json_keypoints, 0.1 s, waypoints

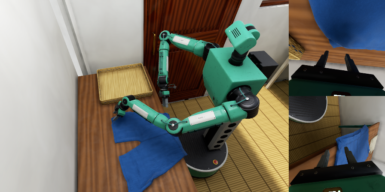R 406 -99 852, -2 68 -73, -15 72 67, 49. L 816 -34 868, 57 -2 -82, 4 100 0, 54. Base. Camera 693 741 1944, -9 -66 -75, -99 12 1
{"right": {"points": [408.5, -181.0, 939.5, 411.5, -124.5, 828.1, 401.2, -74.3, 874.9]}, "left": {"points": [747.5, -31.6, 966.5, 817.8, 2.8, 868.2, 814.4, -71.4, 867.9]}, "base": [0.0, 0.0, 0.000]}

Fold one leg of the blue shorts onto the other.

{"right": {"points": [403.1, -177.0, 935.4, 406.2, -120.5, 824.0, 395.9, -70.3, 870.8]}, "left": {"points": [749.8, -52.0, 959.4, 821.4, -18.6, 861.7, 817.1, -92.8, 861.5]}}
